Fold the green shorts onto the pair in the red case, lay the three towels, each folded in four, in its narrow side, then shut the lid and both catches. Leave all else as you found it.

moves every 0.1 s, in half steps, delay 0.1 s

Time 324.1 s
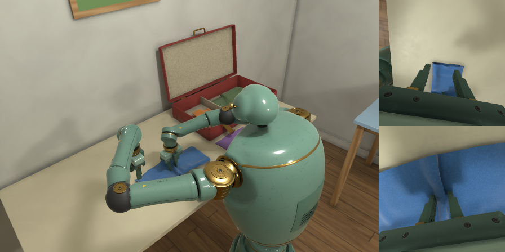C535 R468756523500600501574500567025e537685536 L434715473496600504436494577049e441666399

hold
R502506500500500500493
hold
hold
R500506500
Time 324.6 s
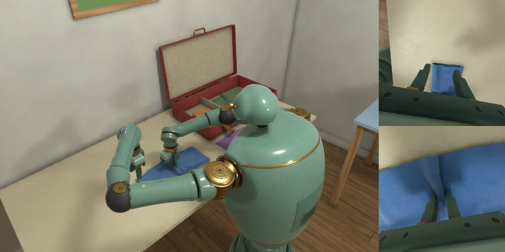C535 R468756523500600501574500567019e537685537 L434715473496600504436494577049e441666399

R500506500500500500490
R500506500500498500490
hold
R500506500500500500500
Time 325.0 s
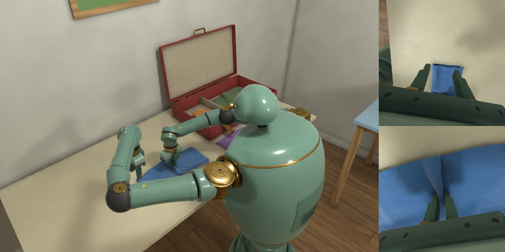C535 R468756523500600501574500567013e537685537 L434715473496600504436494577049e441666399

hold
R502506500500500500490
hold
R500506500500500500497
R500506500500500500495
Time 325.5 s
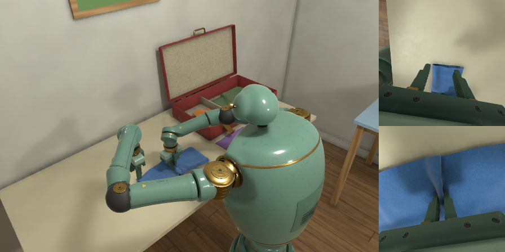C535 R468756523500600501574500567010e538685537 L434715473496600504436494577049e441666399

R500506500500500500495
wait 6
R500492500
R500476500
R502464500
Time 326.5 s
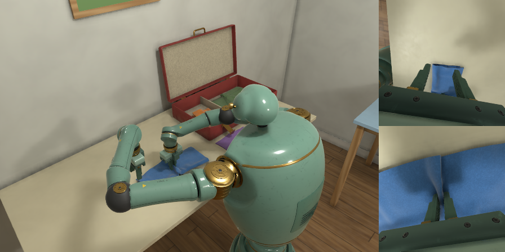C535 R468755523500600501574500567011e538684537 L434715473496600504436494577049e441666399

R502460498
R500456500
R500454500
R500454500
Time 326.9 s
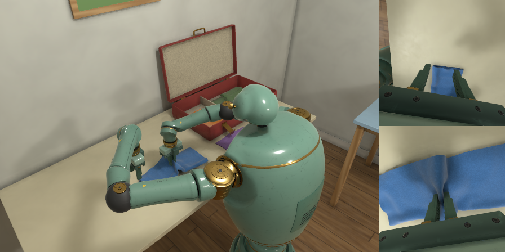C535 R468747523499600501574500567010e538679539 L434715473496600504436494577049e441666399

R500450500
R502448498498500500500
R502448500
R500446500
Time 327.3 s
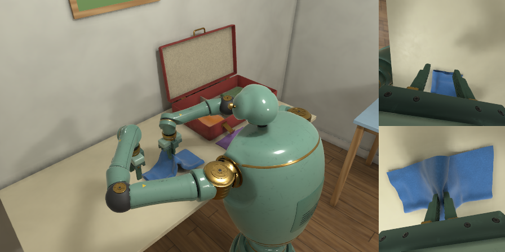C535 R468736523499600500574500567010e538672540 L434715473496600504436494577049e441666399

R500444498
R500444498
R500444500
R500446500
